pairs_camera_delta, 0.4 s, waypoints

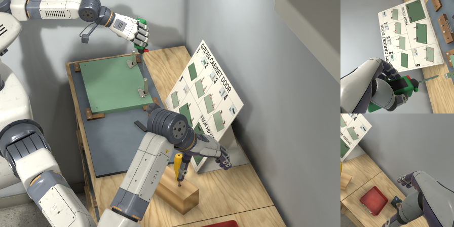R 77 140 1417, 0 79 61, 86 -32 40, 96, tips 15 -12 123, 21 106 124, 4 106 125, -13 107 122, -28 104 102. L -115 -268 2053, 48 20 85, -75 -41 52, 36, tips 18 -20 124, 20 -71 126, 4 -70 125, -13 -68 122, -28 -66 109. Base. Camera 1328, 0 -79 -61

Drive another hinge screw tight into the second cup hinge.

R: position x=+0 y=+1 z=+0 | L: position x=+29 y=+88 z=-51 rotation rx=+0.0 ry=-1.0 rz=-0.6 grip=-15 thumb thumb_x=-2 thumb_y=-32 thumb_z=-10 index index_x=+0 index_y=+19 index_z=-5 middle middle_x=+0 middle_y=+8 middle_z=-3 ring ring_x=+0 ring_y=+3 ring_z=-1 little little_x=-1 little_y=+1 little_z=+0 | base forward=+0 left=+0 turn_left=+0.0
